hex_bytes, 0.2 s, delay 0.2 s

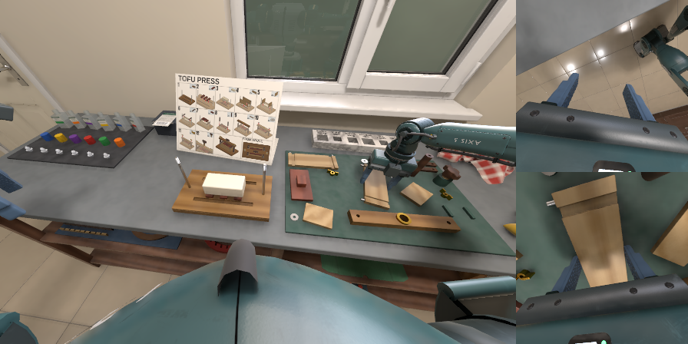R 411 460 389, 0 100 0, 93 0 -38, 71. L -452 259 184, 0 100 -1, 73 -1 -68, 76. Base. Camera 481, 0 72 69, 100 0 0

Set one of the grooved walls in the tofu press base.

7E67E278080080080075B84B8427D97D882688F502800800800
